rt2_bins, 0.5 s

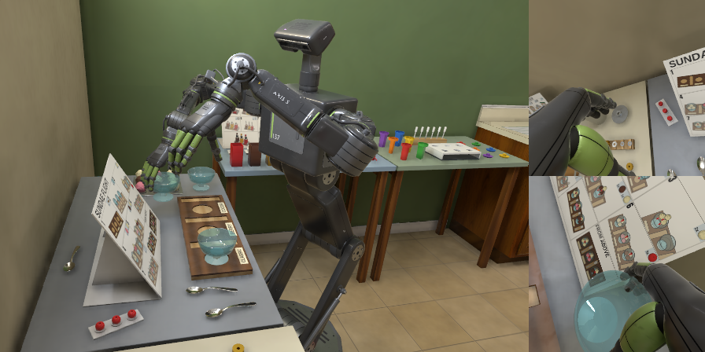R 377 -315 138, -10 -3 -99, 96 28 -10, 96, tips 16 -17 120, 21 113 119, 4 103 125, -13 104 121, -28 106 101. L 542 167 405, 0 0 -100, -100 0 0, 96, tips 15 12 123, 21 -106 124, 4 -106 125, -13 -107 122, -28 -104 102. Base. Camera 989 891 722, -62 -69 -38, -76 65 8

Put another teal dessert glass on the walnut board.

0 102 214 129 128 129 206 4 127 126 127 128 128 128 128 128 128 128 128 128 128 128 128 128 128 128 128 128 128 0 128 128 128 128 128 128 128 128 128 128 128 128 128 128 128 128 128 128
